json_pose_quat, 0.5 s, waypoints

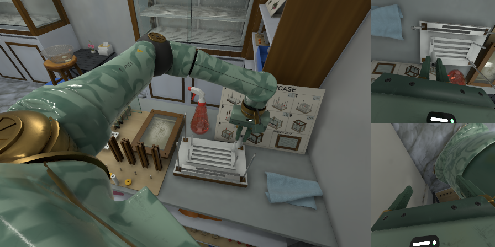R -9 -254 641, 1 0 -100, -32 95 -1, 110. L 506 182 1062, -1 1 -100, -42 91 1, 15. Base. Camera 86 56 1520, 51 49 -71, 69 -72 0
{"right": {"position": [-0.009, -0.254, 0.641], "rotation": [0.005, -0.163, 0.987, -0.002], "gripper": 0.110}, "left": {"position": [0.506, 0.182, 1.062], "rotation": [0.002, 0.214, -0.977, -0.006], "gripper": 0.015}, "base": [0.000, 0.000, 0.000]}

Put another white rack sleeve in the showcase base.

{"left": {"position": [0.505, 0.174, 1.040], "rotation": [0.000, 0.257, -0.966, -0.002], "gripper": 0.010}}
